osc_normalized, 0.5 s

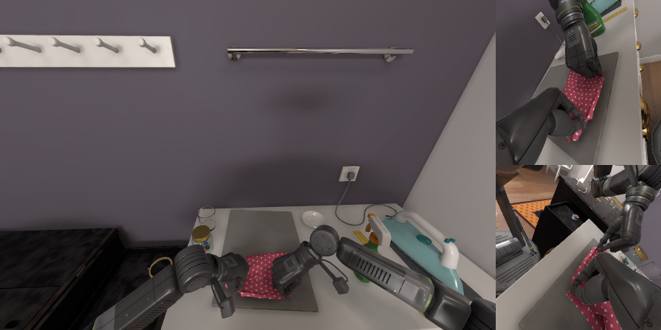R 381 -97 239, 1 0 -100, -23 97 0, 0, tips 15 37 125, 17 50 125, 7 44 67, -10 40 60, -21 40 54. L 379 45 263, 1 -2 -100, -70 72 -2, 0, tips 15 -39 126, 16 -53 126, 7 -45 63, -10 -43 56, -22 -42 51. Base. Camera 93 3 822, 90 4 -44, 4 -100 0

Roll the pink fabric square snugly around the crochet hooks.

[0.024, 0.003, 0.102, -0.037, 0.005, -0.055, 1.00, 0.000, 0.000, 0.000, 0.000, 0.000, 0.000, 0.000, 0.007, -0.023, -0.005, 0.011, -0.015, -0.004, 0.012, -0.014, 0.013, 0.005, 0.034, 0.014, 0.002, -0.136, 1.00, 0.000, 0.000, 0.000, 0.000, 0.000, 0.000, 0.000, 0.000, 0.000, 0.000, 0.000, 0.000, 0.000, 0.000, 0.000, 0.000, 0.000, 0.000]
